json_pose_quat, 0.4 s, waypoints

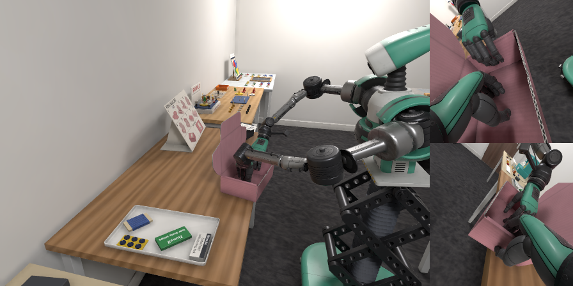R 504 -70 815, 5 14 -99, 21 97 15, 18, tips 15 35 122, 21 68 125, 4 69 125, -13 68 121, -27 66 110. L 541 57 797, -5 0 -100, -7 100 0, 36, tips 15 -22 124, 20 -72 125, 4 -75 124, -12 -75 122, -28 -78 109. Base. Camera 447 1092 1437, 21 -89 -40, -97 -24 1
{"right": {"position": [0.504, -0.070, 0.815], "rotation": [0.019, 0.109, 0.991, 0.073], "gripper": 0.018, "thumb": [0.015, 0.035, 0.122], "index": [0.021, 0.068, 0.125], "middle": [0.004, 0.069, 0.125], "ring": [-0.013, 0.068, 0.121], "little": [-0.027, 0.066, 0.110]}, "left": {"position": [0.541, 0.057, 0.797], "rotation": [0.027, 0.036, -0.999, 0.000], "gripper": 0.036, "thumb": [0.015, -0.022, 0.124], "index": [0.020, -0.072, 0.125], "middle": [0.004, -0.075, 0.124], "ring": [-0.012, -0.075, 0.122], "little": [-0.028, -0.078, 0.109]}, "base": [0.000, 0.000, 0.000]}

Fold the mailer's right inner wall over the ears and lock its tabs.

{"right": {"position": [0.502, -0.077, 0.811], "rotation": [0.019, 0.107, 0.985, 0.133], "gripper": 0.003, "thumb": [0.017, 0.055, 0.114], "index": [0.020, 0.049, 0.119], "middle": [0.004, 0.059, 0.121], "ring": [-0.012, 0.065, 0.120], "little": [-0.027, 0.065, 0.109]}, "left": {"position": [0.537, 0.061, 0.776], "rotation": [0.037, 0.036, -0.999, -0.005], "gripper": 0.040, "thumb": [0.016, -0.020, 0.124], "index": [0.021, -0.074, 0.125], "middle": [0.004, -0.074, 0.125], "ring": [-0.012, -0.075, 0.121]}}
